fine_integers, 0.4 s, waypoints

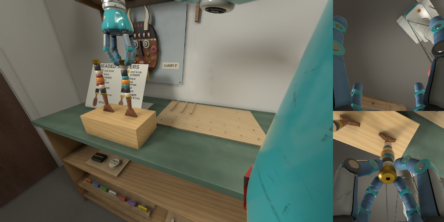R 508 -275 1089, 0 -1 -100, -100 2 0, 26, tips 0 -19 123, 19 0 123, 0 20 123, -20 0 123. L 455 160 1274, 0 0 -100, 0 -100 0, 126, tips 0 73 123, 73 0 123, 0 -73 123, -73 0 123. Base. Head -49 26. Camera 137 -69 1103, 59 -68 -44, -75 -66 0
50821,-27523,108888,21934,-22376,60,2585,0,-1942,12256,1945,0,12309,0,1982,12269,-1996,0,12268,45460,16048,127373,31392,-66,18,12610,0,7272,12312,7280,0,12308,0,-7277,12310,-7279,0,12308,0,0,0,-8493,4505

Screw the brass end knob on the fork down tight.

50837,-27452,108800,28609,-12841,-57,2978,0,-2142,12256,2162,0,12301,0,2182,12268,-2096,0,12268,45450,16048,127380,31392,-66,31,12610,0,7273,12311,7280,0,12308,0,-7278,12309,-7280,0,12308,6,-6,-1,-8491,4505
